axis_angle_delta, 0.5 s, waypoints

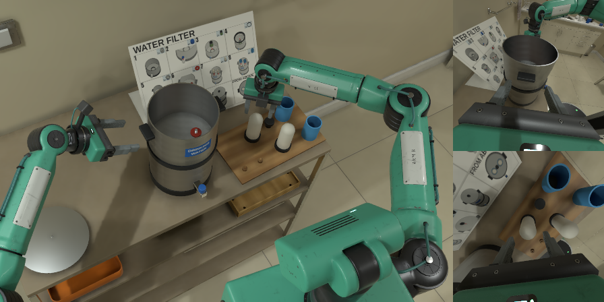R 705 -199 145, 1 0 -100, -51 -86 0, 62. L 633 222 296, 15 -87 -47, -99 -17 0, 72. Base. Camera -99 349 1374, 48 -27 -84, -36 -93 10

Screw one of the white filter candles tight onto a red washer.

right position: 0.0 0.1 -6.5
left position: 1.4 -4.5 -2.0; rotation: -0.97 0.23 -0.07 0.5
base: 0.0 0.0 0.0
